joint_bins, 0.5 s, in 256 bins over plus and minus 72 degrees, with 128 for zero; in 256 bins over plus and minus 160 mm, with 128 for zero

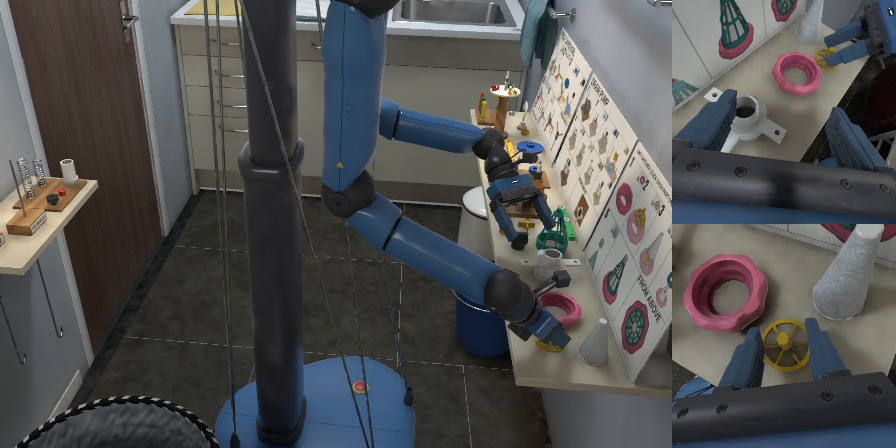R joints 15 -9 81 46 -49 106, 471 -195 827, 58 40 -71, 57 -82 0, 44. L joints -5 -13 95 54 -56 105, 442 37 918, 44 -70 -56, -85 -53 0, 94. Torso joints 819. Base. Camera 147 -1222 1689, -9 84 -53, 99 12 2

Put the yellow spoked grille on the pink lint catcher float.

128 128 128 128 128 128 20 128 128 128 128 128 128 255 128 128 128 128
